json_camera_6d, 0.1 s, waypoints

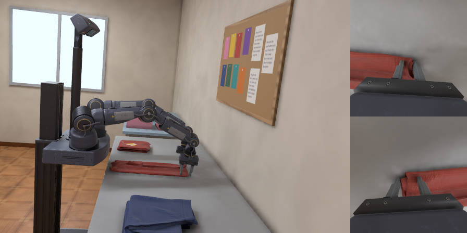R 64 347 1781, -18 93 33, -98 -15 -12, 46. L 52 320 1938, -15 99 -2, 98 15 12, 25. Base. Camera 642, 10 -98 -16
{"right": {"position": [0.064, 0.347, 1.781], "rotation": [0.069, 0.341, -0.937, -0.982, -0.145, -0.125], "gripper": 0.046}, "left": {"position": [0.052, 0.320, 1.938], "rotation": [-0.125, 0.001, 0.992, 0.981, 0.147, 0.124], "gripper": 0.025}, "base": [0.000, 0.000, 0.000]}

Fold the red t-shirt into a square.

{"right": {"position": [0.058, 0.346, 1.781], "rotation": [0.069, 0.342, -0.937, -0.982, -0.144, -0.124], "gripper": 0.036}, "left": {"position": [0.046, 0.320, 1.937], "rotation": [-0.129, 0.002, 0.992, 0.979, 0.161, 0.127], "gripper": 0.018}, "base": [0.000, 0.000, 0.000]}
